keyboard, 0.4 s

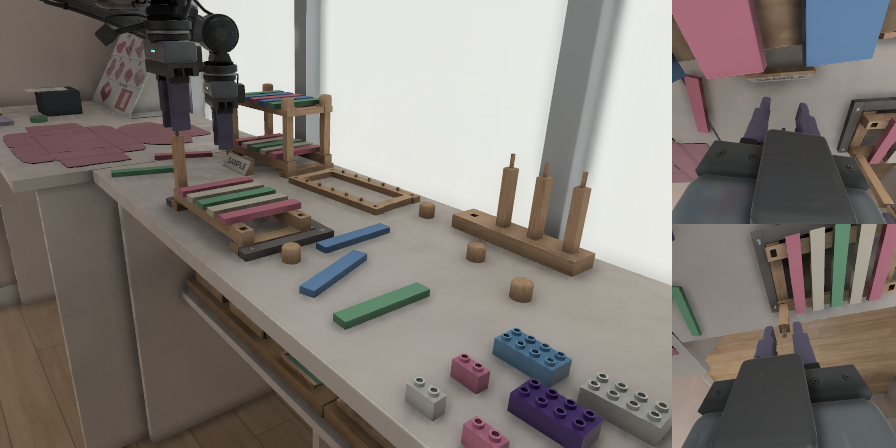R -252 160 848, 0 100 1, 61 0 -79, 26. L -226 242 1070, 0 100 0, 39 0 -92, 38. Base. Camera 308, 1 36 93, 100 -2 0

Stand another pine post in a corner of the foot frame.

R> d64 r35 s14 z6
